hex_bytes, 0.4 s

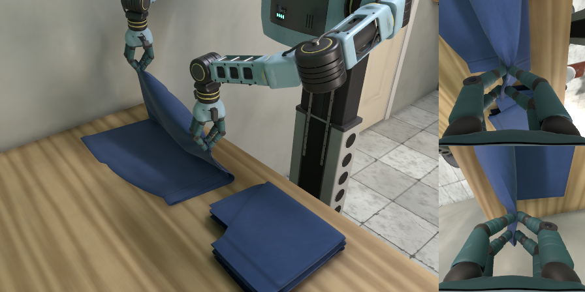R -267 538 1277, -7 99 12, -90 -1 -44, 0, tips 17 -1 129, 19 13 133, -19 10 132, -19 -6 132. L -34 634 960, 0 100 0, 92 0 40, 0, tips 19 1 131, 19 -15 132, -19 -22 129, -19 -6 127. Base. Camera 778, -1 56 83, 100 1 0

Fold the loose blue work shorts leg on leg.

8259618A97E87E6804FFF8008008008008008008008008008008008007F373D85A7FB7FF7E2FF6800800800800800800800800800800800800800800800
